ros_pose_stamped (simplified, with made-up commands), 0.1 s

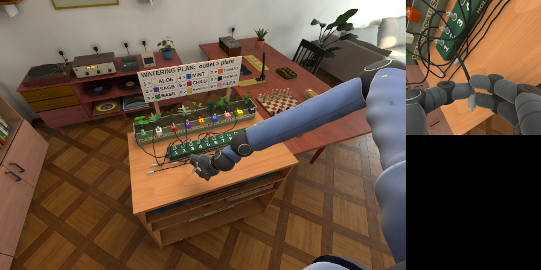R 648 -59 140, 48 36 -80, -52 -62 -59, 0, tips 0 -14 158, 15 4 160, -15 13 160. Base. Camera 137 -18 921, 68 -10 -73, -14 -99 0
pose: {position: {x: 0.6483, y: -0.0590, z: 0.1396}, orientation: {x: -0.884, y: 0.344, z: -0.165, w: 0.269}}
gripper: {position: 0.0000}
thumb: {thumb_x: 0.0000, thumb_y: -0.0137, thumb_z: 0.1580}
index: {index_x: 0.0152, index_y: 0.0035, index_z: 0.1596}
middle: {middle_x: -0.0152, middle_y: 0.0125, middle_z: 0.1601}
base: {forward: 0.0000, left: 0.0000, turn_left: 0.000}

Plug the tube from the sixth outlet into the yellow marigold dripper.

pose: {position: {x: 0.6543, y: -0.1131, z: 0.1451}, orientation: {x: -0.883, y: 0.303, z: -0.201, w: 0.298}}
thumb: {thumb_x: 0.0000, thumb_y: 0.0009, thumb_z: 0.1488}
index: {index_x: 0.0152, index_y: -0.0081, index_z: 0.1523}
middle: {middle_x: -0.0152, middle_y: -0.0012, middle_z: 0.1530}
